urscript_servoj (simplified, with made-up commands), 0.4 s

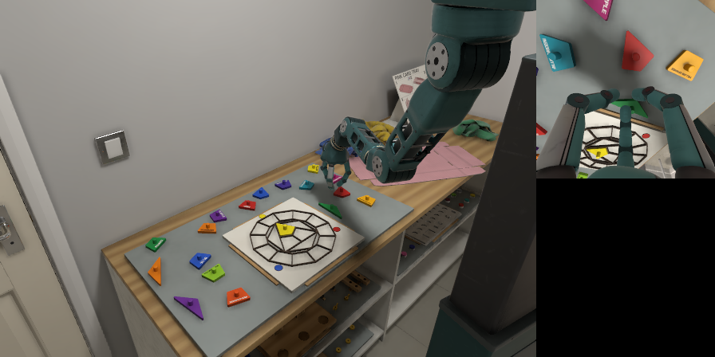R joints 16 24 71 18 -61 152, 565 -105 87, -2 0 -100, -99 -16 2, 22, tips 0 -19 152, 17 10 152, -17 10 152. Torso joints 811. Base. Camera -357 595 785, 78 -37 -51, -45 -89 -4
servoj([0.2716, 0.4239, 1.2429, 0.3098, -1.0580, 2.6488])
rq_move(216)
set_thumb([0.000, -0.019, 0.152])
set_index([0.017, 0.010, 0.152])
set_middle([-0.017, 0.010, 0.152])
set_torso([0.811])
set_base([0.000, 0.000, 0.0000])

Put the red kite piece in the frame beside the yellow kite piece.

servoj([0.3591, 0.5329, 0.9883, 0.3374, -0.8979, 2.6036])
set_index([0.017, 0.009, 0.152])
set_base([0.000, 0.000, 0.0001])
